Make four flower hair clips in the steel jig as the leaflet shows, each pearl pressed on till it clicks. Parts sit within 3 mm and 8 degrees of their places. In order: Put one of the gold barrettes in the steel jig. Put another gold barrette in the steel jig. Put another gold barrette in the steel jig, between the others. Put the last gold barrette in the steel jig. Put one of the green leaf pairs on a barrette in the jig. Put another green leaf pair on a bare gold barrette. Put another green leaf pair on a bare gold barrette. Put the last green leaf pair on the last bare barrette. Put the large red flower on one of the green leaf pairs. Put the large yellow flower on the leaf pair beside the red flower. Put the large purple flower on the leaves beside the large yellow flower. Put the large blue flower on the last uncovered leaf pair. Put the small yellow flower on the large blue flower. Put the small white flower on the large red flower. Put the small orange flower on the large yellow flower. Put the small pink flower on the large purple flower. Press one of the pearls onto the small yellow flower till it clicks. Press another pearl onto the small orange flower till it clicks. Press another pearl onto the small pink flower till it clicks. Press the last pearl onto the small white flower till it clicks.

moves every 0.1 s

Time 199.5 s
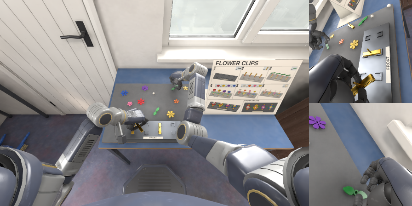C556 R534651385500600500449500586011t518528606i517565608m507544574r490540566l479539560e535615291 L482642311500600499411500454003t519467606i519442607m506455563r490457556l478458551e415626246 E500556

L515500503500530500500
L515500504501531500500
L515501504501530500500
L514504503500527500500
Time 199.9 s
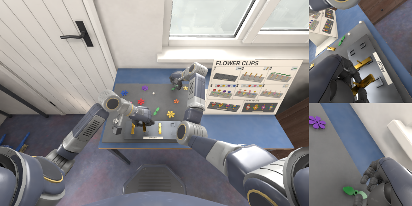C556 R534651385500600500449500586011t518528606i517565608m507544574r490540566l479539560e535615290 L488643313499600500400499499003t519467606i519442607m506455563r490457556l478458551e412621264 E500556

L509511501500518499500
L505518500500510499500
L502519499
L501515499
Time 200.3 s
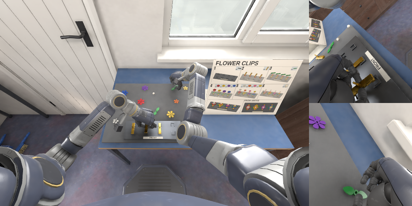C556 R534651385500600500449500586011t518528606i517565608m507544574r490540566l479539560e535615290 L490650314500600500401500513003t519467606i519442607m506455563r490457556l478458551e413620269 E500556

L500508499
Lt499496498i500504498
hold
hold
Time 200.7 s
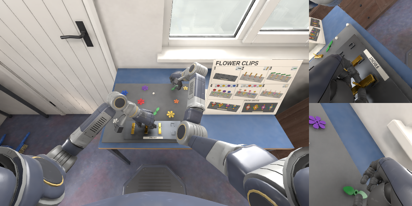C556 R534651385500600500449500586011t518528606i517565608m507544574r490540566l479539560e535615290 L490652314500600500401500513003t518466606i518442607m506455563r490457556l478458551e413621268 E500556

R501504499 L499502500499500500500
R501508499500501500500 L499504501498499499500
R501510499 L499504501498499499500
R500508499t500504500i501496500 L500503499
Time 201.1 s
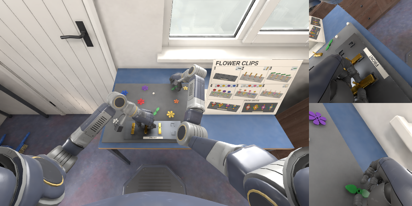C556 R534655385500600500449500586011t518528606i517565608m507544574r490540566l479539560e535615290 L490653314501600498401501512003t518466606i518442607m506455563r490457556l478458551e413621267 E500556

R500505499t500505500i501495500 L500502497
R500503499i501495500 L501501496
Ri500495500 L502501496
Rt500502500i500495500 L503501498
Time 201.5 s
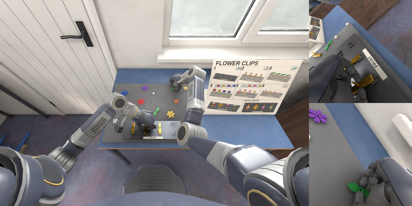C556 R534656385500600500449500586003t518533606i518559608m507544574r490540566l479539560e536616289 L490654313501600497401501512003t517466606i518442607m506455563r490457556l478458551e414621267 E500556

Ri500495500 L502501500
Rt500503500i501495500 L501501502
Rt500499500i500499499 L499501502
Rt500502499i500497498m500500499r500500498l500500499 L498501500
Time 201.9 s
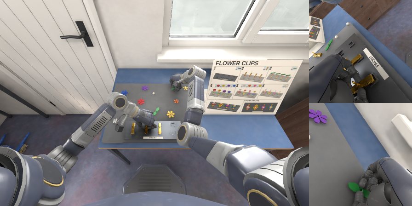C556 R534656385500600500449500586001t518533607i519556608m507544574r490540566l479539560e535616289 L490654314501600497401501512003t518466606i518442607m506455563r490457556l478458551e414621268 E500556

Rt501503498i501496497m500500497r500500497l501500497 L499502498
L500502497
Rt500505498i501495498m500500497r500500497l501500497 L500502498
Rm500500497r500500497l500500497
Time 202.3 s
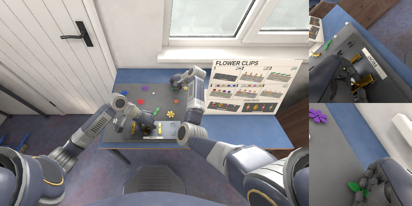C556 R534656385500600500449500586001t518534606i519556608m507544570r490540563l479539556e536616289 L490655314501600497401501512002t518466606i519443607m506455563r490457556l478458551e414622267 E500556

Rm500500497
Rt500504498m500500497r500500497l500500498 L501500499
Rt500502499i500497499m500500497r500500497l500501498 Lt501496499
Rr500501498l500501499
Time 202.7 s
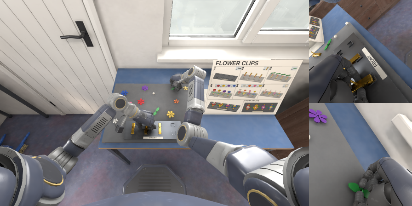C556 R534656385500600500449500586001t518534607i518556608m507544567r491540559l479540553e536616289 L490655314501600497401501512001t518466606i519443607m506455563r490457556l478458551e414622267 E500556

Rr499502500l500501500
Rm500500501 L500497500
L500494499e496496506
L500493499e496496506
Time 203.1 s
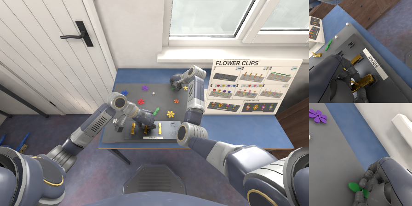C556 R534656385500600500449500586001t518534607i518556608m507544567r490542560l479540554e535616289 L490653314501600497401501512001t518465606i519443607m506455563r490457556l478458551e413621268 E500556

L500494499
L500496499
hold
hold
hold
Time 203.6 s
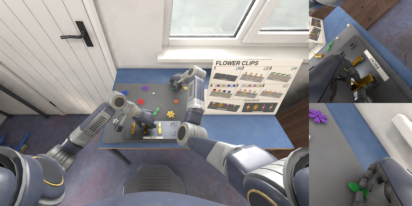C556 R534656385500600500449500586001t518534607i518556609m507544567r490542560l479540554e536616289 L490652313501600497401501512001t518465606i519443607m506455563r490457556l478458551e413620268 E500556

R501493499 L501495500
R501485498 L504490500
R504476491e495499499 L516484499
R509473480 L530481498
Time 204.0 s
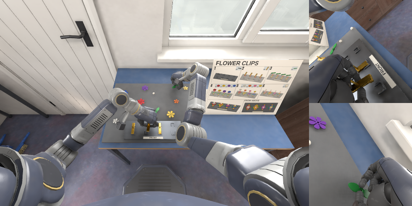C556 R535649382500600500449500586001t518534607i518556609m507544567r490542560l479540554e535616289 L495647314501600497401501512001t518465606i519443607m506455563r490457556l478458551e413619272 E500556

R516476465t501503498i501497498 L544484498501501501500
R522482453i501496497 L554489499502501501500
R525491447499501500500t501504498m500500499r500500499 L555495499502500500500
R524498448i501495497m500501498r500501498l500501499 L550502499502500500500e529491527
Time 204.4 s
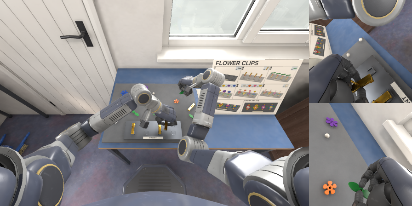C556 R544642362500600501450500587001t518534606i519556608m507544567r490542559l478540554e536623278 L517643313499600499401499513001t518465606i519443607m506455563r490457556l478458551e424615288 E500556

R518500460m500500497l500501498 L535512499e520496515
R511500474t500505498m500501497r500501498 L518519500e511503502
R505500487r500501498l500501498 L506520500e504506495
L501516500e500505493
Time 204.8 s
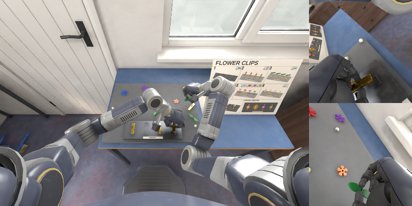C556 R549642353500600500450500587001t518534606i519556608m507545563r490543557l478542551e539627270 L525650313499600500401499513001t518465606i519443607m506455563r490457556l478458551e431615292 E500556

L500509499e499503495
Rt500503498i500496498l501500500
Rt500502499i500497499m500499502r500499501l501499502
Rm500499503r500499502
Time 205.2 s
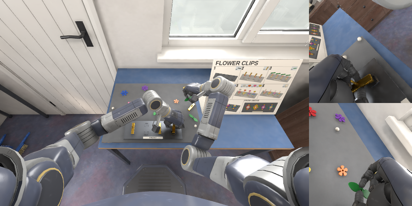C556 R549642353500600500450500587001t518534606i518556609m507544564r490543557l478541552e539627270 L525652313499600500401499513001t518465606i519443607m506455563r490457556l478458551e431616290 E500556

Rm500499503r500499503l501499503 L499498500
Rm500500503 L499494500
L499490503t500495498i500503500
L497485513
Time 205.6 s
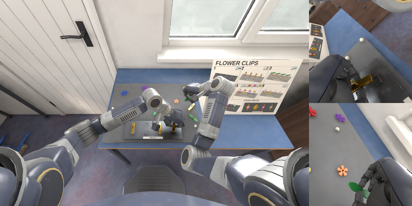C556 R549642353500600500450500587001t518534606i518556609m507544568r490542560l479541554e539627270 L525649315499600500401499513001t518465606i518443608m506455563r490457556l478458551e431615291 E500556

L494481525
L490483538
L488488548i501505498
L488493551
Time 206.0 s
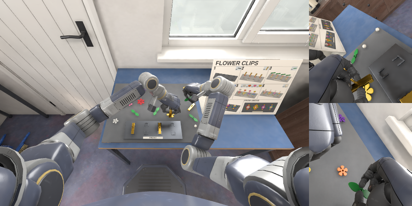C556 R549642353500600500450500587001t518534606i518556609m507544568r490542560l479541554e539627270 L520643333499600500401499513000t518464606i518443608m506455563r490457556l478458551e432608299 E500556

L488497551e507480519
L488500551e509479519
Ri501496498 L488503549501500499500e513480517
Rm500500499 L490509540
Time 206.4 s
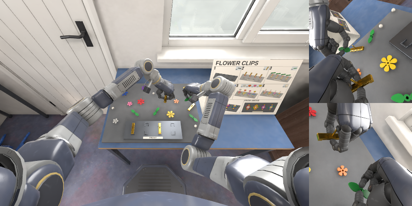C556 R549642353500600500450500587001t518534606i518556609m507544568r490542560l479541554e539627270 L516643353500600500401500514000t518464606i519443608m506455563r490457556l478458551e436599307 E500556

Rt500503499 L493514528
L496515514
L498513503
L499513499
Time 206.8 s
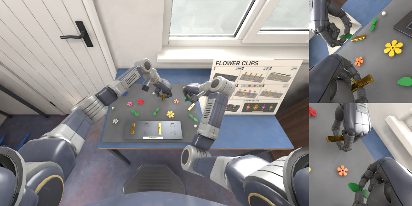C556 R549643352500600500450500587001t518534607i519556609m507544567r490542560l479541554e539627269 L514650361500600500401500513000t518464606i519443608m506455563r490457556l478458551e441598309 E500556

L500514499
L500512499
L499508499
L500505499
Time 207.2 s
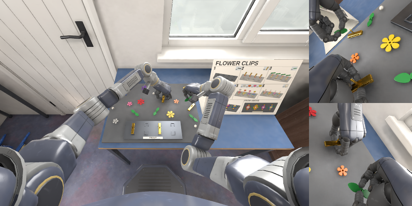C556 R549643352500600500450500587001t518534607i519556609m507544567r490542560l479541554e539627269 L514655361500600500401500513000t518464606i519443608m506455563r490457556l478458551e442599308 E500556

L500503499t501497499i501504498
Lt500499500i500501500
Lt500501500i500499500
Lt500502500i500498500
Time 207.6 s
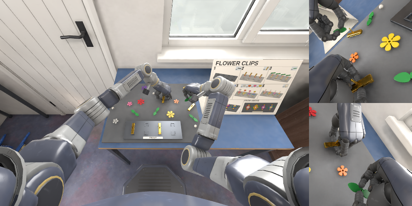C556 R549643352500600500450500587001t518534607i519556609m507544567r490542560l479541554e539627269 L514656362500600500401500513002t518466606i518442609m506455563r490457556l478458551e442599308 E500556

Lt500503500i500497500
Lt500504500i499496500
Lt499508499i498490499m500501505r500502504l500502504
Lt499508500i499492499m500501506l500501503
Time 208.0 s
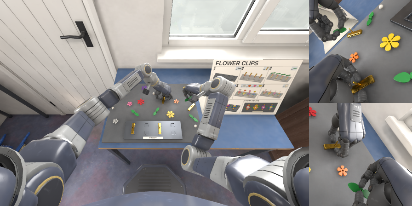C556 R549643352500600500450500587001t518534607i519556609m507544567r490542560l479541554e539627269 L514656362500600500401500513012t517472606i517435608m506456565r490458558l478459552e442599308 E500556

Lt500504500m500500506r500502507l501502506
Lt500501501m500500506l501501503
Lm500500505r500500504l500500502
L500496499m500501504r500500502l500500502
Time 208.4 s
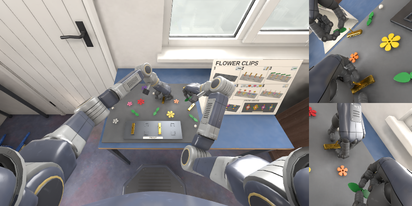C556 R549643352500600500450500587001t518534607i519556609m507544567r490542560l479541554e539627269 L514656362500600500401500513016t517474606i517431608m506456572r490459563l479461556e442599308 E500556

L500492499r500500502l500501502
L499488499m500500501r500500502l501501503
L499487499
L499491499r500500501
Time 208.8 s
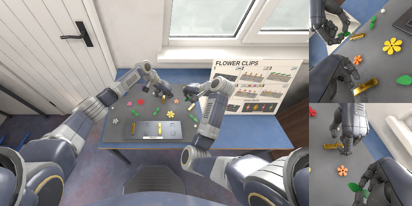C556 R549643352500600500450500587001t518534607i519556609m507544567r490542560l479541554e539627270 L514651362500600500401500513016t517475606i517431608m506456574r490459566l479461559e441599308 E500556

L500497499
hold
hold
L500495499t500499500
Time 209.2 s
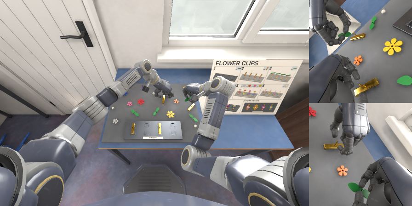C556 R549643352500600500450500587001t518534607i519556609m507544567r490542560l479541554e539627269 L514651361500600500401500513016t517475606i517431608m506456574r490459566l479461559e441598308 E500556

L500490499t500497499i500503499m500500499r500500499l500500499
L499485499t500498500i500502500m500500501r500501500l500499500
L499483498t500498499i500502499m500500499
L500486498t500501500i500500501m500500501r500500501l500500501
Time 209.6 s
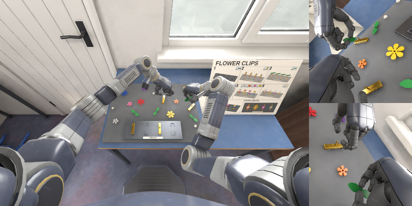C556 R549643352500600500450500587001t518534607i519556609m507544567r490542560l479541554e539627269 L514645361500600500401500513012t517472606i517433607m506456574r490460566l479460559e440597309 E500556

L500491499t500499500i500502500m500500499r500500499l500501500
L500500499500501500500t501497499i501504499m500500497r500500497l500500497e500496503
L499507499t500500501i500500499m500500501r499500500l501500500
L499509499i500499500r500500501l500500501
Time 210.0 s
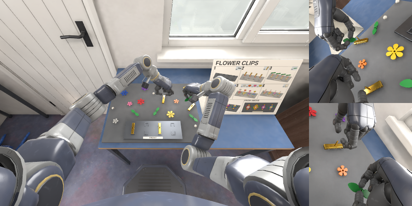C556 R549642352500600500450500587001t518534607i519556609m507544567r490542560l479541554e539627270 L514645361500600500401500514010t517471606i518435607m506457573r490460565l479461558e439596310 E500556

L500508499t500502501m500500502
L500504499
L500501499
hold
hold
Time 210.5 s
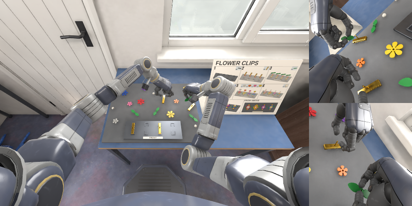C556 R549642352500600500450500587001t518534607i519556609m507544567r490542560l479541554e539627270 L514647361500600500401500514012t517472607i518434607m506457574r490460566l478461560e440597309 E500556

L501505499500502500500
L503511500500503500500
L502514500500502500500
L500514500
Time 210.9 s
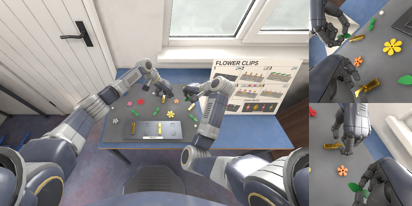C556 R549642352500600500450500587001t518534607i519556609m507544567r490542560l479541554e539627270 L515651362500600500401500517012t517472607i518434607m506457574r490460566l478461560e443597309 E500556

L500512499
L500509499t500496500i500504500
L499506498t500495500
Li500505500
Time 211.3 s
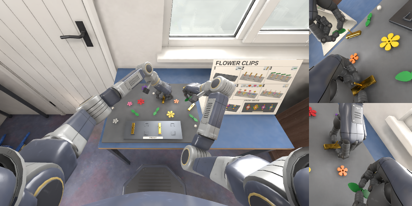C556 R549642352500600500450500587001t518534607i519556609m507544567r490542560l479541554e539627270 L515656362500600500401500517008t517470607i518436608m506457574r490460566l478461560e444598309 E500556

L500500499i501505500
Li501505500
Lt500498500i501505500
Lt500502500i500501500
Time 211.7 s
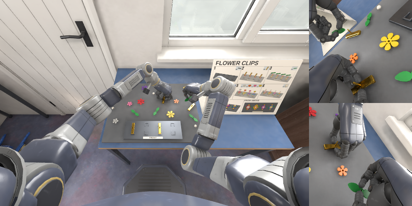C556 R549642352500600500450500587001t518534607i519556609m507544567r490542560l479541554e539627270 L515656362500600500401500517004t517468607i519441608m506457574r490460566l478461560e444598309 E500556

L499500499t500499498i500502498m500500499r500500499l501500499
Lt500497497i500503497m500500497r500500497l501500497
Lt501496498
Lt501496499i501504499m500500497r500500497
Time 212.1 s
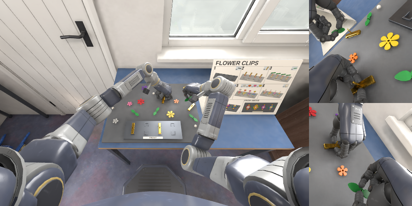C556 R549642352500600500450500587001t518534607i519556609m507544567r490542560l479541554e539627270 L515656362500600500401500517003t518467605i518442607m506457572r490460564l479461557e444598308 E500556

Lm500500497r500500497l501500497
Lm500500497
Lm500500497r500500497
Lt500496498m500500497r500500497l500500498
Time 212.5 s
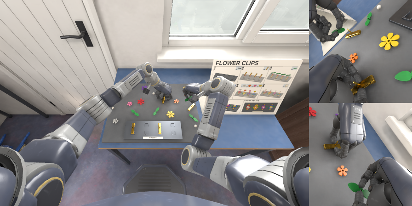C556 R549642352500600500450500587001t518534607i519556609m507544567r490542560l479541554e539627270 L515656362500600500401500517002t518467606i519442607m506456569r491460561l480461555e444598309 E500556

hold
L499499499m500500497r500499498l500499498
hold
hold
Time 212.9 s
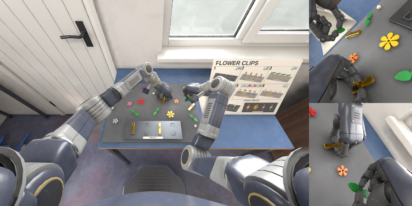C556 R549642352500600500450500587001t518534607i519556609m507544567r490542560l479541554e539627270 L515656362500600500401500517002t518466606i519442608m507456565r491460558l479460552e444598309 E500556

L499492498t500497499i500505498m500499498r499499499l500499499
L499484497
L496477491
L491473483500499500500r500499499l500499499
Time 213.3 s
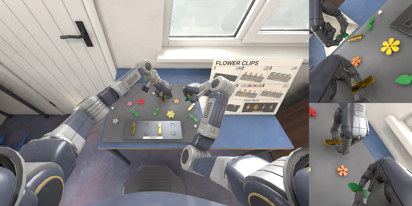C556 R549642352500600500450500587001t518534607i519556609m507544567r490542560l479541554e539627270 L514650360500600500401500517003t518466606i518442608m507455563r490459557l479459552e441598308 E500556

L484475469500497500500e466510487
L478481458500496500500e460517478
L475491451499495500500r500498499e463523469
L475498450499495500500
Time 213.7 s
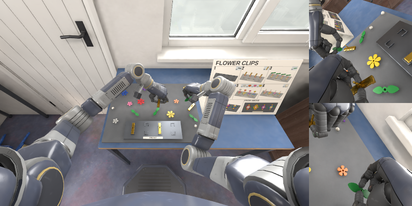C556 R549642352500600500450500587001t518534607i519556609m507544567r490542560l479541554e539627270 L505642344500600501401500511003t518466606i518442608m507455563r490458556l478458551e424606298 E500556

L475500450499496501500
L475500450499496501500
L476502452499495500500e484523452
Rt501503498i500497498r500500499l500500499 L479505457499496500500e490520452
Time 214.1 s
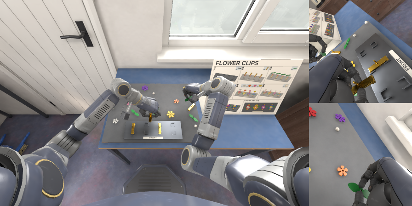C556 R549642353500600500450500587001t518534607i519556609m507544567r490542560l479541554e539627270 L494642322500600501400500503003t518466606i518442608m507455563r490457556l478458551e415617278 E500556

L485513470500498501500e498516461
L492520483500499501500
L497520493
L500515498
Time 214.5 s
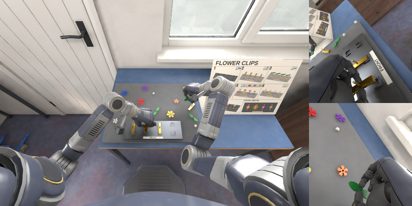C556 R549642353500600500450500587001t519534606i518556609m507544567r490542559l479541553e539627270 L490649314500600501400500501003t518466606i518442608m507455563r490457556l478458551e415623264 E500556

L500509499
hold
hold
hold
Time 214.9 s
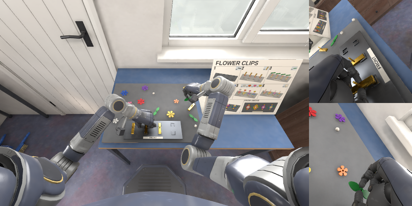C556 R549642353500600500450500587001t519534606i518556609m507544567r490542559l479541553e539627270 L490652314500600501400500501003t518466606i518442608m507455563r490457556l478458551e416624263 E500556

L499501500498499497500
L499504501497499495500
L499504500499499496500
L500503499
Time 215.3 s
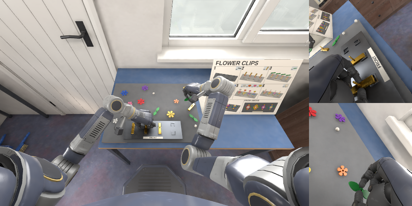C556 R549642353500600500450500587001t519534606i518556609m507544567r490542559l479541553e539627270 L489653314505600498400505500003t518466606i518442608m507455563r490457556l478458551e416625260 E500556

L500501497
L500501496
L502501497
L503501498
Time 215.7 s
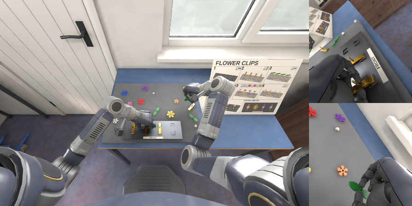C556 R549642353500600500450500587001t519534606i518556609m507544567r490542559l479541553e539627270 L490653313505600498400505499003t517466606i518442608m507455563r490457556l478458551e417625259 E500556

L502501500
L501500502
L499499502
L498500500
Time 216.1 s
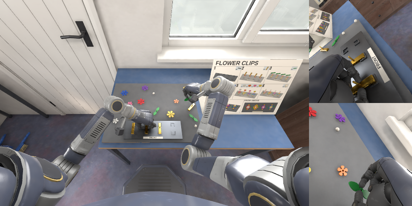C556 R549642353500600500450500587001t519534606i518556609m507544567r490542559l479541553e539627270 L490654314505600498400505500003t518466606i518442608m507455563r490457556l478458551e417625260 E500556

L498500498
L500501498
hold
L500501499
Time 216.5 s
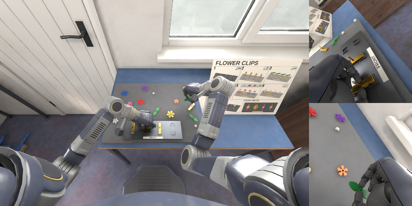C556 R549642353500600500450500587001t519534606i518556609m507544567r490542559l479541553e539627270 L490654314505600498400505500003t518466606i518442608m507455563r490457556l478458551e417625259 E500556

hold
hold
R504500491 Lt500498499i501504498
R509500481 Lt500499499i500501499
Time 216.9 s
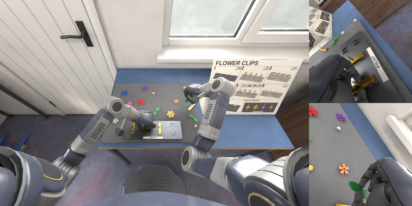C556 R550642350500600500450500587001t519534606i518556609m507544567r490542559l479541553e539628269 L490654314505600498400505500003t518466606i518442608m507455563r490457556l478458551e417625259 E500556

R516499468 Lt500501500i500499500
R522499457 L500499499t500503501i500498500
R525500451t499503498i501496498 L501494499t500504500i500497500
R526500448t499504498m500500499 L501487499t500505502i500496500
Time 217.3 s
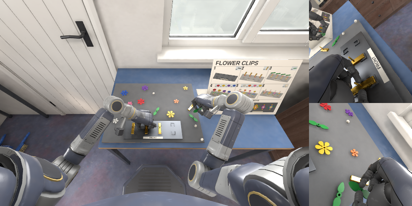C556 R558642334500600500450500587001t519534606i518556609m507544567r490542559l479541553e545632256 L490653314505600498400505500006t518469607i518440608m507455563r490457556l478458551e417625260 E500556

R525500448500500500500i501495497m500500498r500500499 L500480499t500504500i499494499m500501505r500502504l500501504
R525500448t500505498r500501498l500501499 L501476500500499500500i499495500m500502507l500501503
R526501448m500501498l500501498 L507479503500493500500m500502508r500502507l501502506
R526501449m500501498r500501498 L515485506500486500500m500500506l500500503
